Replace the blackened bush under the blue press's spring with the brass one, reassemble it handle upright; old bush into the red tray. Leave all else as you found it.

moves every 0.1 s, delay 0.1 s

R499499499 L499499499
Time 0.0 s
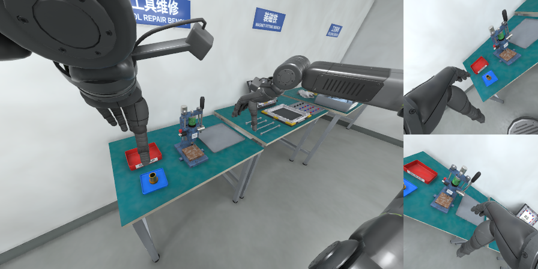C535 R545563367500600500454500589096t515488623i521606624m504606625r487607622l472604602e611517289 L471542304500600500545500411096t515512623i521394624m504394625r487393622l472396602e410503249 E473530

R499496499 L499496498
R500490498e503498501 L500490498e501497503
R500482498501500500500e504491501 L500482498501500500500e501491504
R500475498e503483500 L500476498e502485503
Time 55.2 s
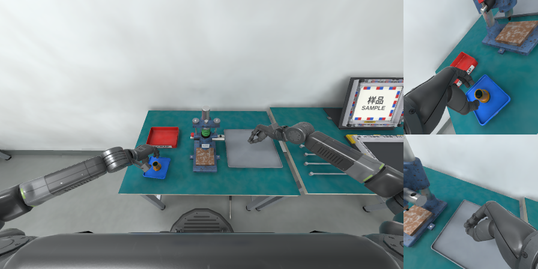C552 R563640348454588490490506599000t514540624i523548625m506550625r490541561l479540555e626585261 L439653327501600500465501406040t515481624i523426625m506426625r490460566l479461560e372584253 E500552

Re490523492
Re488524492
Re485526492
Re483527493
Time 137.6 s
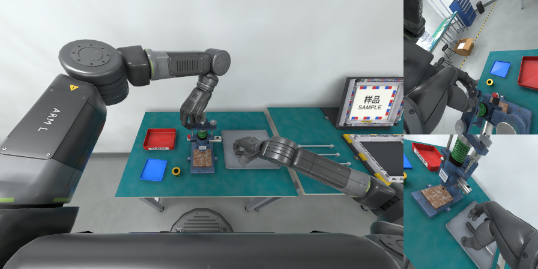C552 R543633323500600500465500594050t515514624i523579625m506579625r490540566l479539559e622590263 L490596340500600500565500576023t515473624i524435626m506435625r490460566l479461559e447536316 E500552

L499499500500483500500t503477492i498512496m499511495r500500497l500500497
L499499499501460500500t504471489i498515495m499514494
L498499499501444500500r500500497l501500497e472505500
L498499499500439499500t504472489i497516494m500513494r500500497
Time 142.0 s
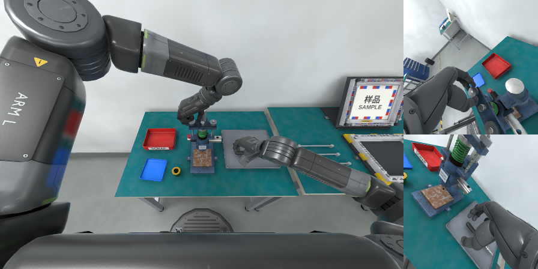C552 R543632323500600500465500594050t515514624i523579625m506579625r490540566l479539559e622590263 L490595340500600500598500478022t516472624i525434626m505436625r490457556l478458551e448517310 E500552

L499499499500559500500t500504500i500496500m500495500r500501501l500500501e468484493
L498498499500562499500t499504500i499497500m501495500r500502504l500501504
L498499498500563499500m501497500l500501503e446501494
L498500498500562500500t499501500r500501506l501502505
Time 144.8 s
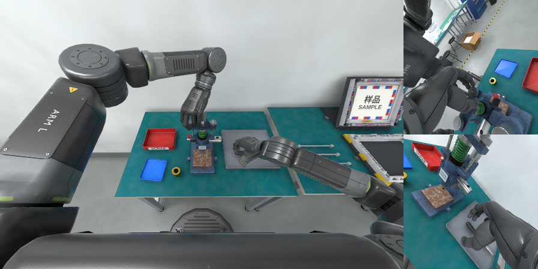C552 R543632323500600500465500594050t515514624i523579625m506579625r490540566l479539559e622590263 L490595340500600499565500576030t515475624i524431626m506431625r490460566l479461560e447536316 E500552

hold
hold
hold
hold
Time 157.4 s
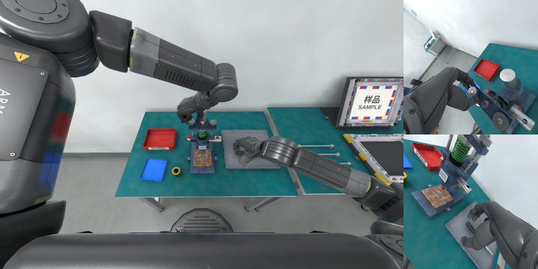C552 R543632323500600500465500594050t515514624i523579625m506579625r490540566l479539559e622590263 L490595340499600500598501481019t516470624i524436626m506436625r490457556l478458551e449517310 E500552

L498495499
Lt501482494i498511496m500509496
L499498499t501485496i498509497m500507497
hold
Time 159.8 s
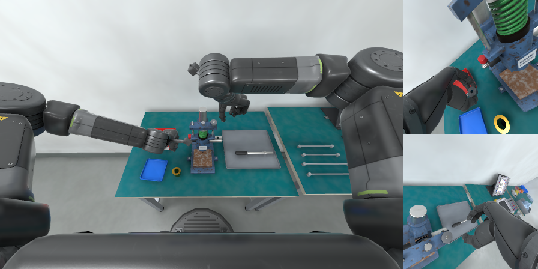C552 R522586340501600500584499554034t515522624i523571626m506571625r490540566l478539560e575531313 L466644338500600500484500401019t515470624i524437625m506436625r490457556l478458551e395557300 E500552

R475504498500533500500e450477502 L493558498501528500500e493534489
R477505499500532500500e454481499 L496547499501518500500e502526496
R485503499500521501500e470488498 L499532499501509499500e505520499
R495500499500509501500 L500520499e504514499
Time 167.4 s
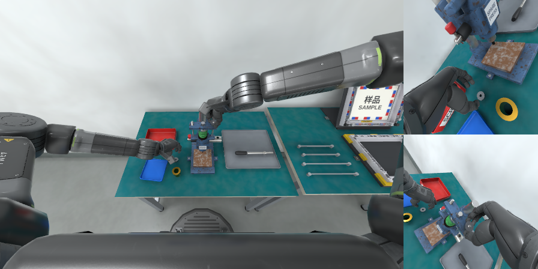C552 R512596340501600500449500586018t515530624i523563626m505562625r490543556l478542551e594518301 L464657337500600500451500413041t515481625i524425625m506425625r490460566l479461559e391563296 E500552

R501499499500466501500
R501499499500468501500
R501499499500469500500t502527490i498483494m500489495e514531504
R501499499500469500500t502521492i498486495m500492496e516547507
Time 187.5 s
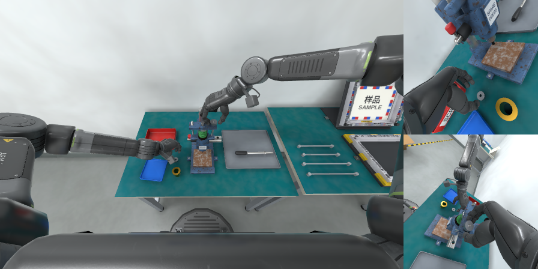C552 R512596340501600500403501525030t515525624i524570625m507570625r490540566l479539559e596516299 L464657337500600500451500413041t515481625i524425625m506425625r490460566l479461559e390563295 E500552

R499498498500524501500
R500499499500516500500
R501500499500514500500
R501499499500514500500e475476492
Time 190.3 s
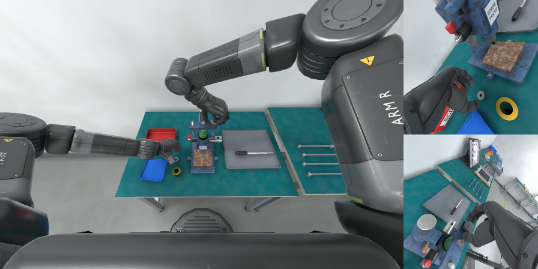C552 R512596340500600500600500509024t515527625i524566626m507566626r490540566l479539559e553517311 L464657337500600500451500413041t515481625i524425625m506425625r490460566l479461559e391563295 E500552

R501499498500498500500t500506500i500494500m500499500
R501499499500494500500t500501500i500494500
R501499499500474501500t501511497i499495498m499494498r500500499l500500499
R501499498500453501500t502522492i498490496m499488495r500500497l501500497e523487494
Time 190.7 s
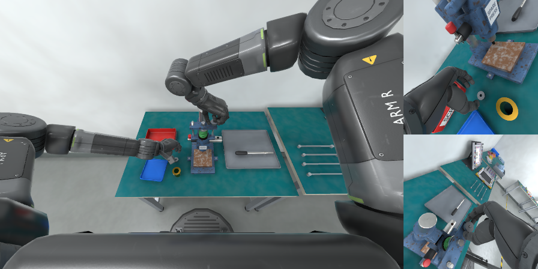C552 R512596340500600500597500524020t515528625i524562626m506565626r490540565l479539559e555516310 L464657337500600500451500413041t515481625i524425625m506425625r490460566l479461559e391563295 E500552

R501499497500441500500t502523492
R502498498500438500500t501524491i498489496m500488495r500500497l501501497e547499495
R502498499500437501500t500527489i498487495m500487494r500500497l501500498
R502498499500437501500t500529488i497485494m499485493l500500498e559506489
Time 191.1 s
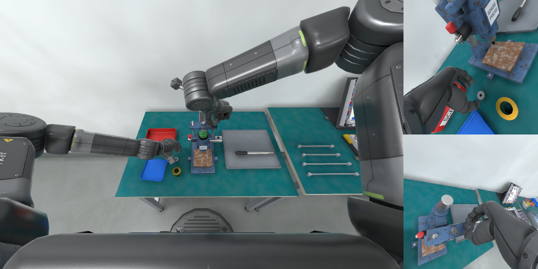C552 R512596340500600499545501589018t517530624i524562625m507564625r491540562l479540555e572515308 L464657337500600500451500413041t515481625i524425625m506425625r490460566l479461559e391563296 E500552

R502498499501437501500m499486494r500500497l500500498
R502498499501439501500l500500498e555509481
R503498499501447501500r499501497l500501498
R503498500501455501500
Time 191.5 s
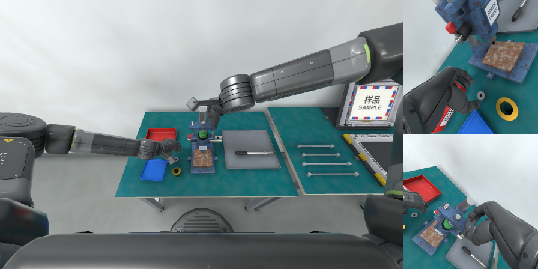C552 R512595339500600500463500593018t517531624i523563625m506564625r490540558l479540553e593518301 L464657337500600500451500413041t515481625i524425625m506425625r490460566l479461559e391563296 E500552

R502498500500459500500
R502498500500463500500t499528489r500501499l500501499
R502498501500466501500
R502498501500468501500e514528502
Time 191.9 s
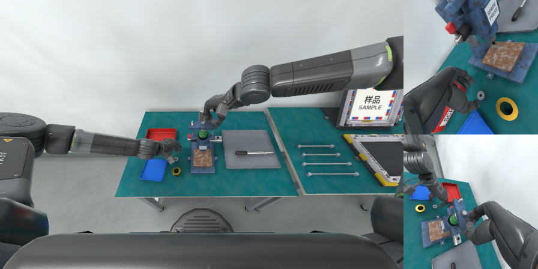C552 R512596339501600500424501565018t516531624i523563625m506564625r490541557l478541552e599520298 L464657337500600500451500413041t515481625i524425625m506425625r490460566l479461559e391563295 E500552

R502498501500468501500t500528488r500501499l500501499e514544506
R502498502499464501500e510556509
R502498502499460501500e499558513
R502498502499456501500
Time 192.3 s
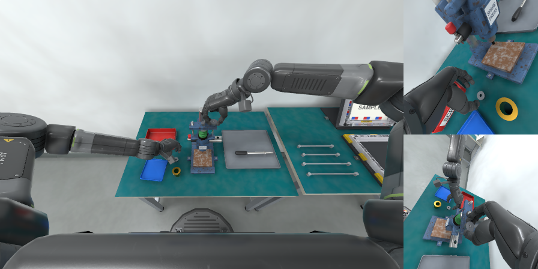C552 R512596340501600500402500520018t516531624i523563625m506564625r490542556l478542551e604536301 L464657338500600500451500413041t515481625i524425625m506425625r490460566l479461559e391563296 E500552

R501498502500450500500
R500498502500444500500t499528489r500501500
R500498502499440500500
R500498501499438500500e444504524
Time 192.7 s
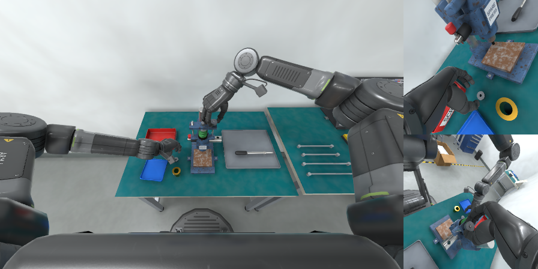C552 R512596340500600501414501450018t516531624i523563625m506565625r490543556l478542551e595549308 L464657338500600500451500413041t515481625i524425625m506425625r490460566l479461559e391563296 E500552

R499498501499437500500
R499498500499437500500e442491515
R498498499500437500500e444475511
R498498499500438500500e451465504
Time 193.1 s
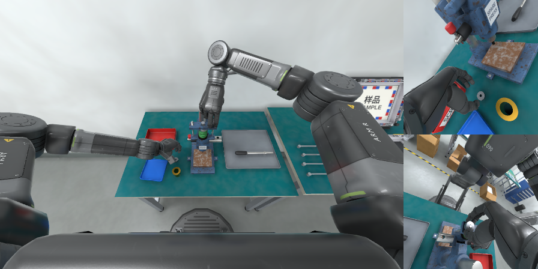C552 R512596340499600500495500400018t515531624i523563625m506565625r490543556l478542551e568547316 L464658337500600500451500413041t515481625i524425625m506425625r490460566l479461559e391563295 E500552

R499498499500437499500e457466500
R499498498500441499500t498528488i498485495m500484493e466472498
R499498498499462499500
R500498498499484499500
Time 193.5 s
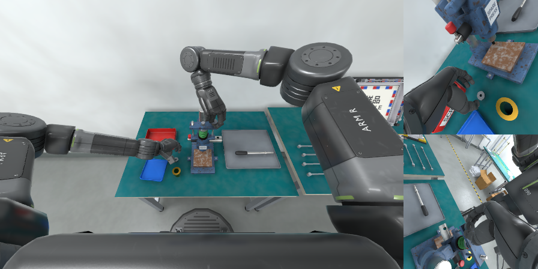C552 R512595340500600500566500425018t514531624i524562625m507565625r490543556l478542551e556535316 L464657337500600500451500413041t515481625i524425625m506425625r490460566l479461559e391563295 E500552

R500498498
hold
Rt502522492i499491497m499488495
R499498497500501500500t501508498i500497499m499496499
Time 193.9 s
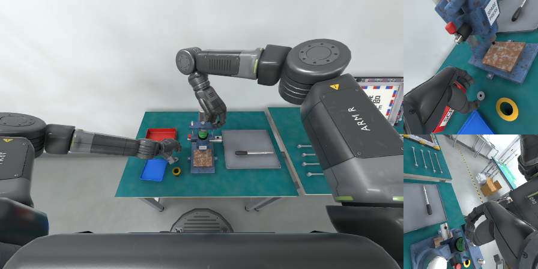C552 R512595340500600500568500427018t512530624i524561625m507565625r490543556l478542551e555535316 L464657337500600500451500413041t515481625i524425625m506425625r490460566l479461559e391563295 E500552

R499498497500502500500t501500500i500501500m500501500
Rt500499500i499502500
R500498498500506500500t500499500i499502500m500501500
R500499498500526500500t500498500i499502500m500502500e506502500
R501499499500548500500t500495500i500504500m500504500r500499501l500499501
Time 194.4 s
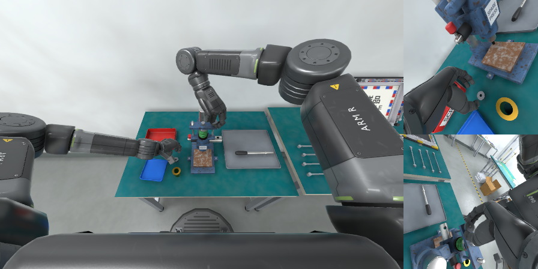C552 R512595340500600500562500422023t513528624i524565625m507567626r490543556l478542551e556536316 L464657337500600500451500413041t515481625i524425625m506425625r490460566l479461559e391563295 E500552

R502499499500560500500t501496500i500504500r500498504l501498504e529506500
R503500499500563501500i500504500m499501500l500499503
R502498499500563501500t502500500i500501500r500499507l501498505e548497493
R502498499500564501500l500500503
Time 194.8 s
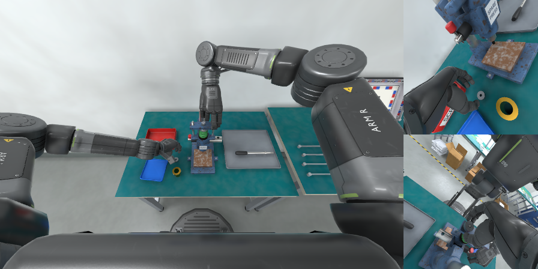C552 R512595340500600500484500401031t514524624i524570625m507570626r490541560l478541554e572537315 L464657337500600500451500413041t515481625i524425625m506425625r490460566l479461559e391563295 E500552

R501498498500563500500m500499500r500500504l500500503e555490482
R501499498500563501500r500500502l500500502
R501498498500562501500r500500502e547479474
R501498498500562501500
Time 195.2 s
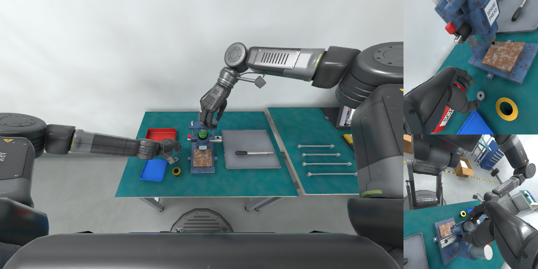C552 R512595340501600500413501451030t515524624i524569625m507569626r490541565l478540558e592531307 L464657337500600500451500413041t515481625i524425625m506425625r490460566l479461559e391563295 E500552

R500498498500557501500l500500501e521460474
R499499498501552501500
R499499498501542500500e481442481
R499498498500529500500l501499501
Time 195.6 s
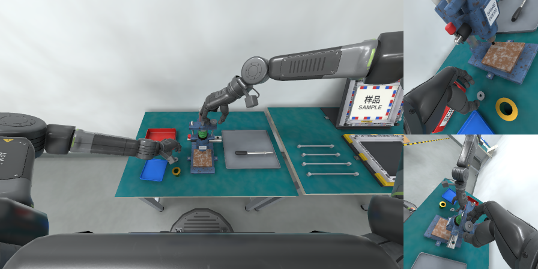C552 R512595340500600500404500527030t515524624i524569625m507569626r490541566l478540559e594512297 L464657337500600500451500413041t515481625i524425625m506425625r490460566l479461559e390563296 E500552

R500498499500519500500
R501499499500515500500
R502499499500514500500e474474491
R501499498500514500500e481482493
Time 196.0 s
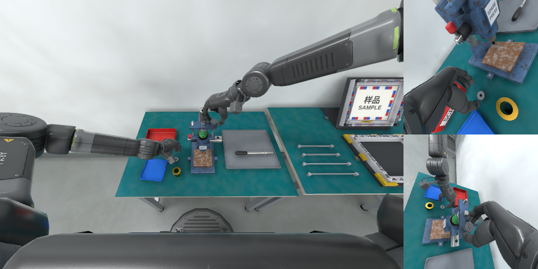C552 R512595340500600500415500553030t515524624i524569625m507569626r490541566l479539560e584499293 L464657337500600500451500413041t515481625i524425625m506425625r490460566l479461559e391563296 E500552

R500499498500513500500e489491496
R500499499500514500500e492494498
R501499499500514500500e496497499
R500499498500519500500e508508504
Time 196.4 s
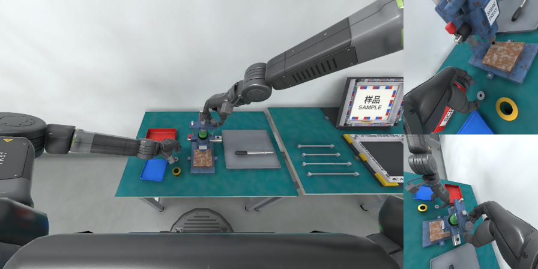C552 R512595340500600500427500568030t515524624i524569625m507569626r490541566l479539560e580496292 L464657337500600500451500413041t515481625i524425625m506425625r490460566l479461559e391563296 E500552

R500499499500530500500e517520511
R500499500501538500500
R501498501501545500500
R500499499500554500500e460495511
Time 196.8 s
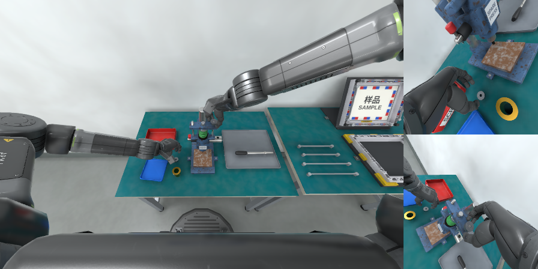C552 R512595340500600500462500593030t515524624i524569625m507569626r490541566l479539560e581501296 L464657337500600500451500413041t515481625i524425625m506425625r490460566l479461559e391563296 E500552

R499499499500560500500e458507518
R498499499500562500500e469531529
R500500499500564500500e472543532
R502500499499564499500
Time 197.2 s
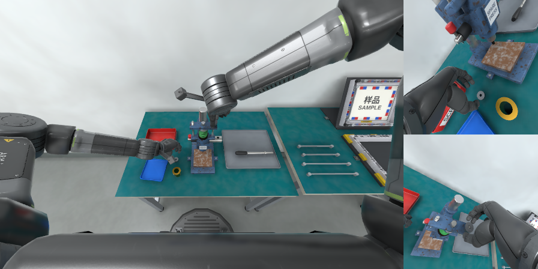C552 R512595340499600501544500590030t515524624i524569625m507569626r490541566l479539560e568510307 L464657338500600500451500413041t515481625i524425625m506425625r490460566l479461559e391563296 E500552

R502501498499563499500
R501500497499562500500e462513508
R500499497499551500500
R500498498500528500500
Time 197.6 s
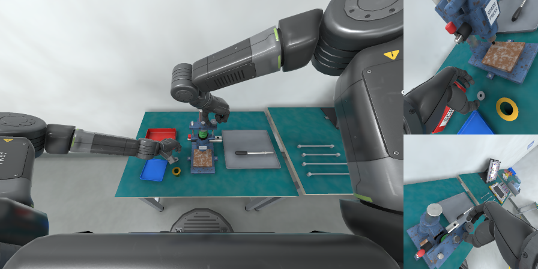C552 R512595340500600500597500522030t515524624i524569625m507569626r490541566l479539560e554516310 L464657337500600500451500413041t515481625i524425625m506425625r490460566l479461559e391563295 E500552

hold
hold
hold
R501500500500499500500t500505500i500495500m500494500
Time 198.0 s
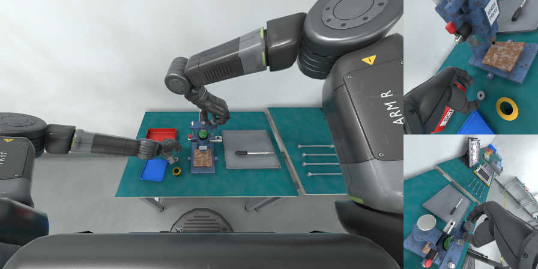C552 R512595340500600500600500508030t515524624i524569625m507569626r490541566l479539560e553517310 L464657337500600500451500413041t515481625i524425625m506425625r490460566l479461559e391563296 E500552

R501500500
R501500499500499500500t500505500i500495500m500494500
R501499499500498500500t500499500i500495500m500499499
Rt500501500i500499500m500498499
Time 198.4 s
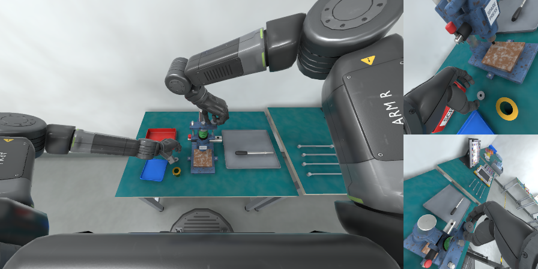C552 R512595340500600500600500509022t515528625i524564626m507565626r490541566l479539560e553517310 L464657337500600500451500413041t515481625i524425625m506425625r490460566l479461559e391563295 E500552

R501499499500494500500t501509498i499497499m499494498r500500499l500500499e500496498
R501499498500474500500t501517495i499494498m499491497r500500497l500500497
R501499498500453500500i499493498l501500497
R502499498500441501500i499493498r500500497e539492495
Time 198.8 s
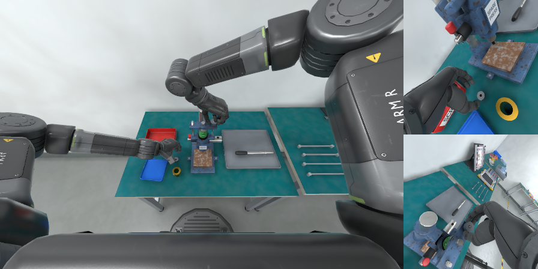C552 R512595340501600500594500533020t516529624i524563625m506564626r490541564l479539558e557514309 L464657337500600500451500413041t515481625i524425625m506425625r490460566l479461559e391563295 E500552

R502498498500438501500t500516495i499492497m500490496r500500497l501501497
R502499499500438501500t500519494i498491497m500489496
R502499499500438500500t500521493i498490497r500500497l500500498
R502498499500438500500r499500497l500500498
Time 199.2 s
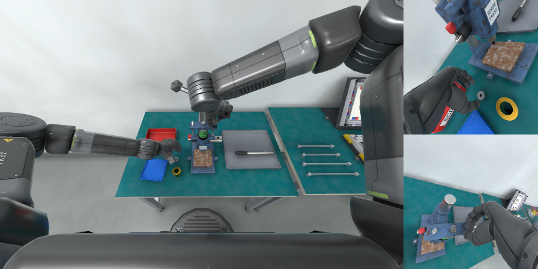C552 R512595340500600499534500594019t516529624i523563625m506563625r491540561l480540555e578514306 L464657337500600500451500413041t515481625i524425625m506425625r490460566l479461559e391563296 E500552

R502499499500439501500l500500498e556511482
R502499499501447501500t499521493r500501497l500501498
R502498499501455501500
R502499499500460501500e522506489
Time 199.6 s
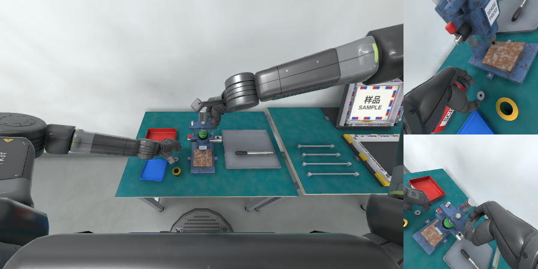C552 R512595340501600501455500590019t516530624i523563625m506564626r490541558l479540552e596518300 L464657337500600500451500413041t515481625i524425625m506425625r490460566l479461559e391563295 E500552

R502499500499463501500t499520493m500488495r499501499l500501499
R502498500500466501500e514514497
R502498501500468501500e515532503
R501499501499468501500r500501499e515547507
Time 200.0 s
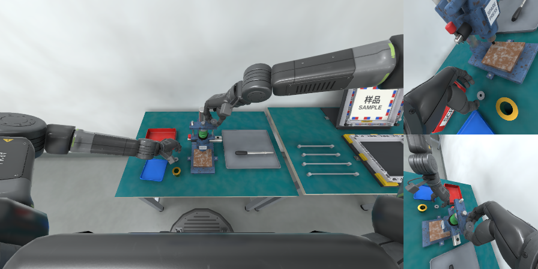C552 R512595340500600501417500555019t515530624i523563625m507564626r490542557l478541551e602524298 L464657337500600500451500413041t515481625i524425625m506425625r490460566l479461559e391563296 E500552

R502499501499464500500e508557511
R502498501499460500500e498558514
R502499501499456500500
R502499501499450500500
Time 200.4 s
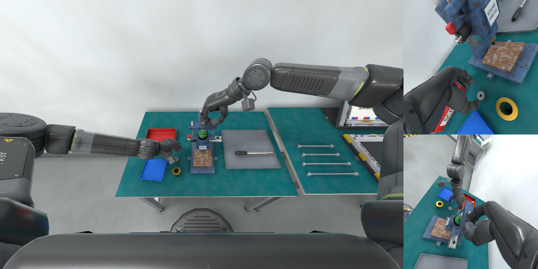C552 R512595340500600501400500505019t516530624i523563625m507564626r490542556l478541551e602545303 L464657338500600500451500413041t515481625i524425625m506425625r490460566l479461559e391563296 E500552

R501499501499444500500
R501499501499440500500e450510526
R501499500499438500500
R500499500499437500500e442499520
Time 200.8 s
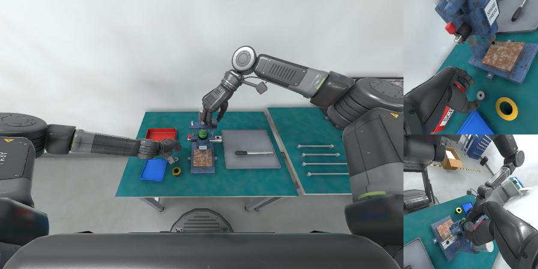C552 R512596340500600501427501432019t515530624i524563625m507564626r490542556l478541551e585551313 L464658338500600500451500413041t515481625i524425625m506425625r490460566l479461559e391563296 E500552

R500499500499437499500e442493515
R500499499499437499500e443477511
R500498499500437499500e449466505
R500498499500437499500e457466500
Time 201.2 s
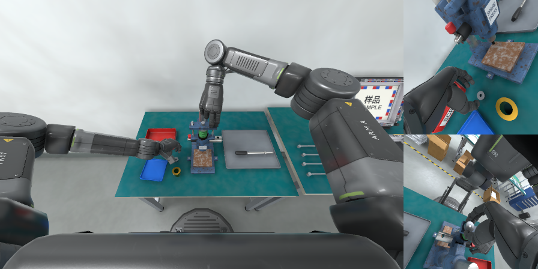C552 R512596340499600500507500400019t514530624i523563625m507565626r490542556l478541551e563543317 L464658337500600500451500413041t515481625i524425625m506425625r490460566l479461559e391563295 E500552

R500498498500442499500e468471497
R500496498499462499500
R501494498e491489498
hold
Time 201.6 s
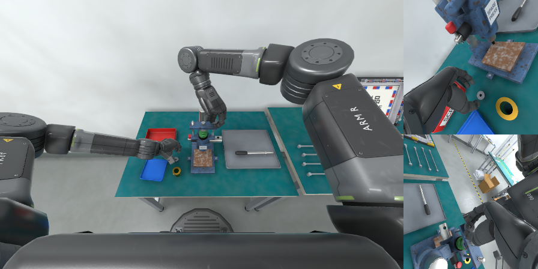C552 R512594340500600500567500426019t514530624i523563625m507565626r490542556l478541551e556534316 L464657337500600500451500413041t515481625i524425625m506425625r490460566l479461559e391563296 E500552

R501497499500500500500t500513496i499494498m499490496l500501500
Rt501513496
hold
hold
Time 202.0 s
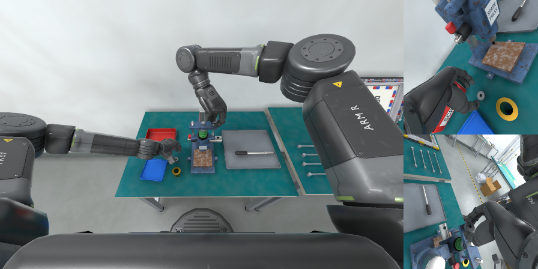C552 R512594340500600500568500426019t513529624i523562625m506564626r490543556l478542551e555533316 L464657337500600500451500413041t515481625i524425625m506425625r490460566l479461559e391563295 E500552

hold
R500492498e497494499
R501486498500502500500e498488497
R506485499500514500500t501515496i499493498e506489497
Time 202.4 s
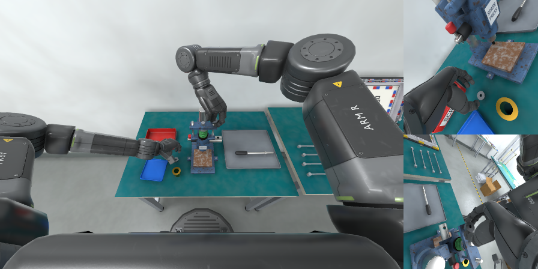C552 R512592340500600500567500426019t514529624i523563625m506564626r490543556l478542551e555531315 L464657337500600500451500413041t515481625i524425625m506425625r490460566l479461559e391563295 E500552

R512490499500528500500t501514496i499494498e517497499
R519493500500543500500e531501499
R523497499500552500500t502514496e543501496
R525497499500557500500t502516496e553501492
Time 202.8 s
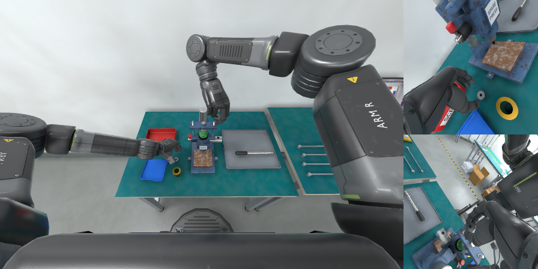C552 R517589340500600500528500404019t514529624i523562625m506564626r490543556l478542551e567530314 L464657337500600500451500413041t515481625i524425625m506425625r490460566l479461559e391563296 E500552

R525497498500558500500t502518495i499493498m500489496e558499487
R523499497500558500500t502520494i499491497e561499481
R520505494500555500500t502521493m500488495e563507476
R516519487500552500500e561511472
